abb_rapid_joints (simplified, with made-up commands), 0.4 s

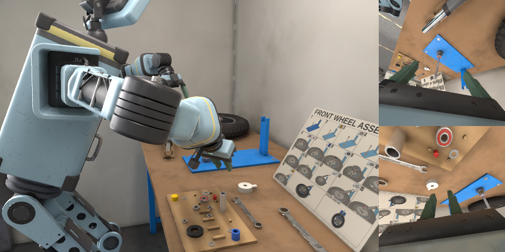R joints 109 72 -106 128 55 -39 30, 465 -243 109, 48 39 -79, -63 77 0, 28. L joints 98 68 -61 129 95 -73 -3, 433 214 257, 24 -46 -86, 88 47 0, 110. Torso joints 417. Base. Camera 134 -996 449, 27 93 -25, 96 -28 -2
T_ROB_R: MoveAbsJ [108.9,72.1,-106.1,128.2,55.0,-38.9,30.4], v10, fine, tool0;
T_ROB_R: g_MoveTo 28.2;
T_ROB_L: MoveAbsJ [98.2,68.1,-61.0,128.9,94.6,-73.1,-2.5], v10, fine, tool0;
T_ROB_L: g_MoveTo 110.0;
Set_torso [417.1];
Set_base [0.0,0.0,0.0];

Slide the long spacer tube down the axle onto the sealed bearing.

T_ROB_R: MoveAbsJ [107.5,87.3,-107.6,128.8,65.7,-32.8,10.2], v300, fine, tool0;
T_ROB_L: MoveAbsJ [98.3,68.0,-60.9,128.9,94.7,-73.2,-2.6], v10, fine, tool0;
Set_base [-0.1,0.0,0.0];
